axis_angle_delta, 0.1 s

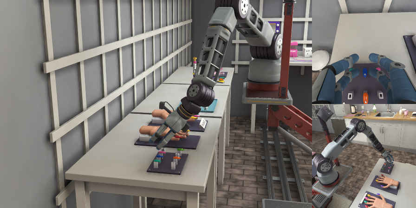R 640 554 96, 65 -1 -76, -1 -100 0, 21, tips 18 -18 146, 18 19 147, -18 18 146, -18 -18 146. Camera 324 1876 606, 23 -94 -26, -97 -23 -2

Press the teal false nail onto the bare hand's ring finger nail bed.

position: 0.4 3.3 -1.1; rotation: 0.66 -0.33 0.67 0.4; gripper: 2.1; thumb: 0.0 0.0 0.0; index: 0.0 0.1 0.0; middle: 0.0 0.1 0.0; ring: 0.0 0.0 0.0
